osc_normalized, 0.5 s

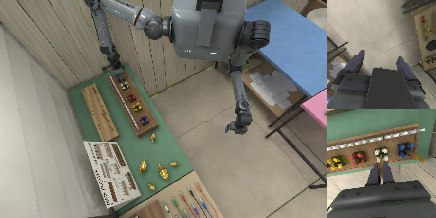R 35 -563 1018, 0 -3 -100, -77 -64 2, 13. L 300 300 897, 0 0 -100, 0 -100 0, 94. Base. Camera 809 -29 2117, -45 -13 -89, -18 98 -6

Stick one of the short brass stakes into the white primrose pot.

[-0.012, 0.015, -0.186, 0.032, -0.001, -0.001, 0.99, 0.000, 0.000, 0.000, 0.000, 0.000, 0.000, -1.00, 0.000, 0.000, 0.000]
